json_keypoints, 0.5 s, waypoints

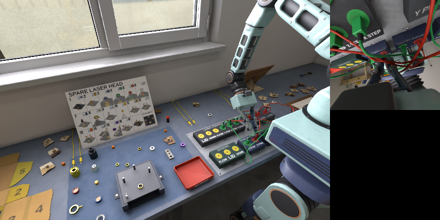R 230 10 64, -75 13 -65, -18 -98 1, 10. Base. Camera -118 592 587, 76 -32 -57, -41 -91 -4
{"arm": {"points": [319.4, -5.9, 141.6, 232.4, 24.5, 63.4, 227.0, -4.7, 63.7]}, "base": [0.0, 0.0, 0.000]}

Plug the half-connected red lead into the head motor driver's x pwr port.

{"arm": {"points": [319.0, -5.6, 135.0, 231.0, 20.0, 56.9, 227.4, 0.3, 57.1]}, "base": [0.1, -0.1, 0.000]}
